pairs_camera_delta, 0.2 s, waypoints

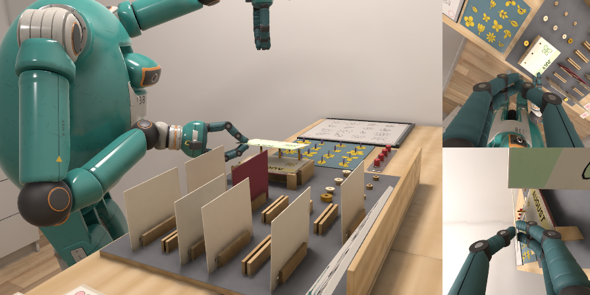R 50 -11 1057, 99 8 12, -10 98 16, 0, tips 0 -7 145, 12 6 147, -12 7 146. L 107 -265 1105, 5 96 26, 3 26 -96, 0, tips 0 5 145, 12 -3 146, -12 -3 146. Base. Camera 375, -5 -96 -26

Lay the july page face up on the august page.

R: position x=+0 y=+2 z=-1 rotation rx=-0.2 ry=+0.0 rz=+0.1 thumb thumb_x=+0 thumb_y=+14 thumb_z=-7 index index_x=+0 index_y=-11 index_z=-5 middle middle_x=+0 middle_y=-10 middle_z=-4 | L: position x=+0 y=+0 z=+0 thumb thumb_x=+0 thumb_y=-1 thumb_z=-1 index index_x=+0 index_y=+1 index_z=+0 middle middle_x=+0 middle_y=+1 middle_z=+0 | base forward=+0 left=+0 turn_left=+0.0
